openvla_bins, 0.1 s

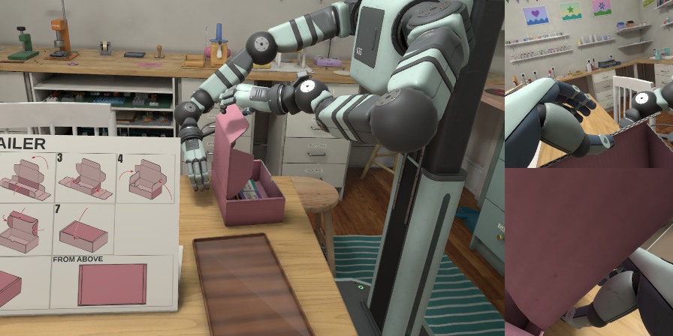R -123 39 1074, 19 96 21, 11 19 -98, 53, tips 12 6 104, 18 72 105, 3 72 105, -11 72 102. L -39 -142 968, -46 29 84, 86 36 35, 39, tips 12 -12 105, 17 -64 105, 3 -64 105, -11 -62 102. Base. Camera 1271, 6 -91 -41

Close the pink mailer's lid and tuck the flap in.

128 128 128 128 128 128 169 128 128 128 128 128 128 128 128 128 128 128 128 125 128 128 132 134 116 186 128 131 128 128 126 128 128 125 128 128 126 129 128 128 128
